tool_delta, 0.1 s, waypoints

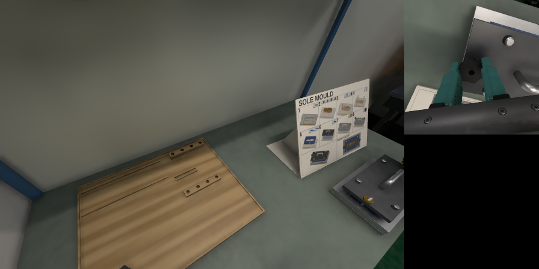R 723 443 347, 0 100 0, -59 0 -81, 31. Base. Head -35 42. Camera 541, 0 67 74, 100 0 0

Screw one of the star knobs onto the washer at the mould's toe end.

R499500500500500584469 B500500500 E501500
